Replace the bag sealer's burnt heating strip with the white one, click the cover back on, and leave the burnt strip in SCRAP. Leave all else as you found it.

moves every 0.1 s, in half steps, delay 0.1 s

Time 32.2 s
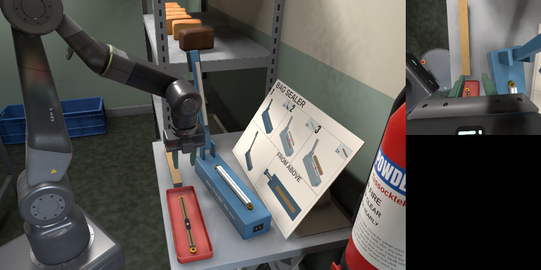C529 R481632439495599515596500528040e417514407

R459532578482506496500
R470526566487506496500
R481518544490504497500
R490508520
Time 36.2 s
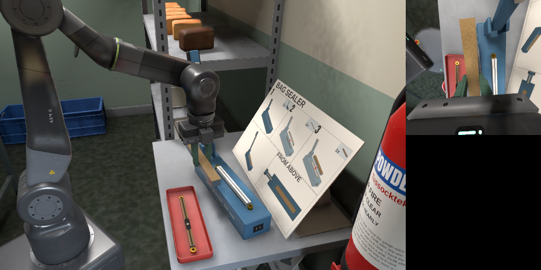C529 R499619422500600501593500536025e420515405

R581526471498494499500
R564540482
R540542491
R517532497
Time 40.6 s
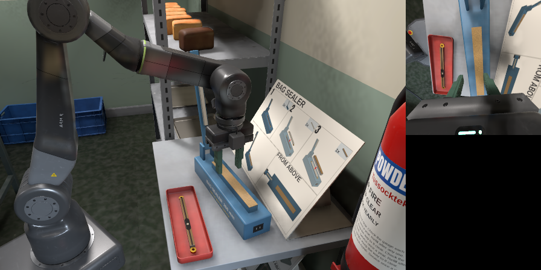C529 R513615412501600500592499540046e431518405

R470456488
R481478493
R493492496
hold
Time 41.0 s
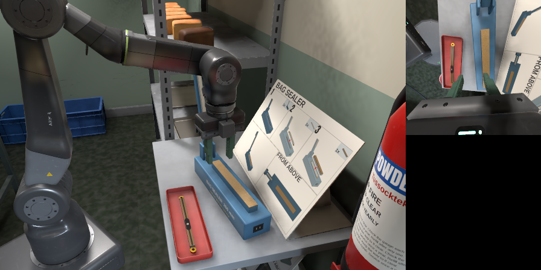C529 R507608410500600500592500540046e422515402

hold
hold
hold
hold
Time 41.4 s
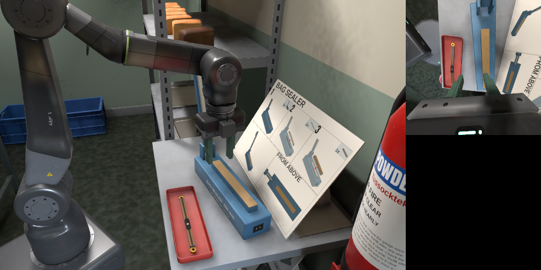C529 R508608410500600500592500540046e422515402

hold
hold
hold
hold
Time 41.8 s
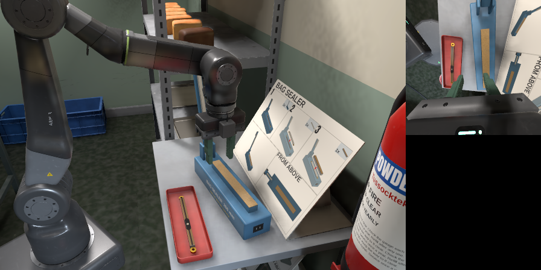C529 R508608410500600500592500540046e422515402

hold
hold
hold
hold
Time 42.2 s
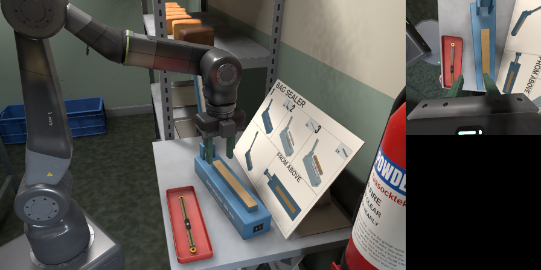C529 R508608410500600500592500540046e422515402

done
